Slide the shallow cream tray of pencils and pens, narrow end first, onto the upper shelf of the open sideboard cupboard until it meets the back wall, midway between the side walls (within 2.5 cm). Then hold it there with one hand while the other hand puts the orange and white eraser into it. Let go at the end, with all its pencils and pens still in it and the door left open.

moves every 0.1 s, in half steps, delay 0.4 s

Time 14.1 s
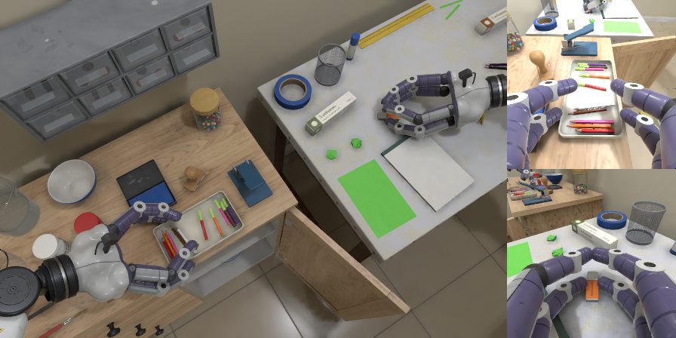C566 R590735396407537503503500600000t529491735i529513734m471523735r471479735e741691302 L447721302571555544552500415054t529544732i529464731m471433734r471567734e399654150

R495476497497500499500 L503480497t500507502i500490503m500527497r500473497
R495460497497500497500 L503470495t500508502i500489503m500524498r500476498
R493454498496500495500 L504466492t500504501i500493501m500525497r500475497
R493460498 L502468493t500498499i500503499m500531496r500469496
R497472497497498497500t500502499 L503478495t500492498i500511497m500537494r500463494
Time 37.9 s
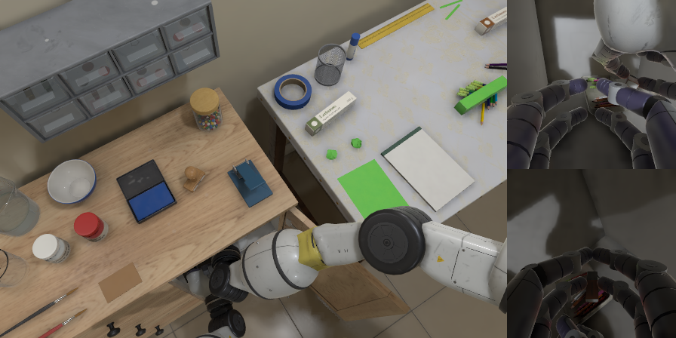C566 R458801355480545587594535503000t529491733i529514734m471523735r471479735e562684290 L441813332465508593594500535014t529520735i529480734m471480734r471520735e453714183

R493518504496494499500 L499500503
R493512504496494499500
R496506501
hold
hold
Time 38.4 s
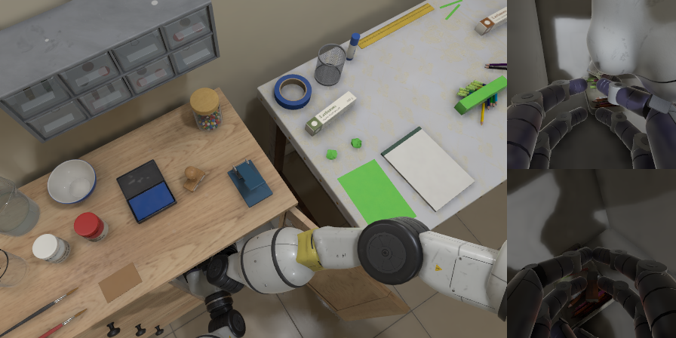C566 R455807358478550584595532506000t529491733i529514734m471523735r471479735e562688287 L441813332465508593594500535014t529520735i529480734m471480734r471520735e453714183

Lr500499500
Rt500501500
Rt500496500i500502500m500497499r500502499
Rt500487501i500510501m500502500r500497500
Rt500482501i500515501m500505500r500493500
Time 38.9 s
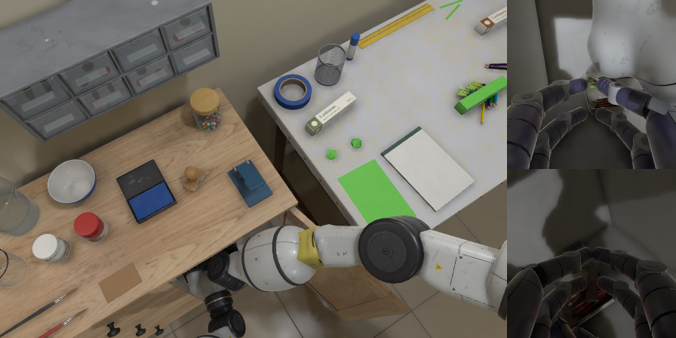C566 R454808358477551583595532507000t529491733i529514734m471523735r471479735e563687288 L441813332465508593594500535014t529520735i529480734m471480734r471520735e453714183

Rt500484501m500506500r500493500
Rt500492500
Rm500502500r500498500
hold
Lr500500499
hold
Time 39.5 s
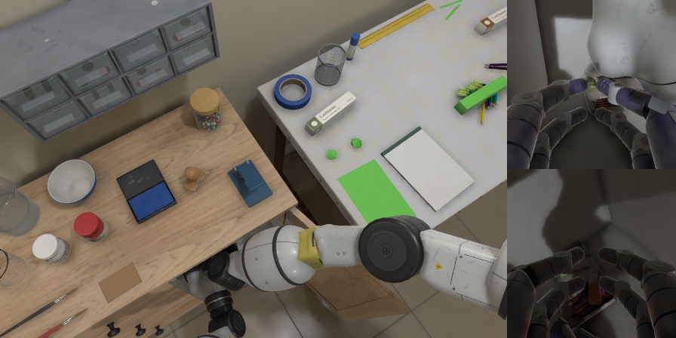C566 R454808358477551583595532507030t529472735i529527735m471527735r471473735e563687289 L441813332465508593594500535014t529520735i529480734m471480734r471520735e453714183

Rm500501500
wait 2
R503490497503502501500 Lr500500501
R508480491506504504500
R512468485507506508500
R521464480508510510500
R531456473506512511500
